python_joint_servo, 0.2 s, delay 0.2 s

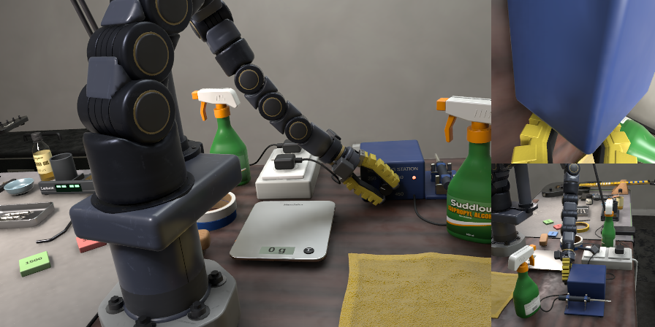R joints -74 20 -30 30 101 -7 -77, 176 369 36, 71 24 -66, 64 16 75, 19. Camera 338 -363 374, -46 82 -34, 88 45 -13
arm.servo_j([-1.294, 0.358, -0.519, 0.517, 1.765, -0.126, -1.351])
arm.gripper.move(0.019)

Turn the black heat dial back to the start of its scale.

arm.servo_j([-1.337, 0.390, -0.512, 0.505, 1.877, -0.197, -1.408])
arm.gripper.move(0.014)
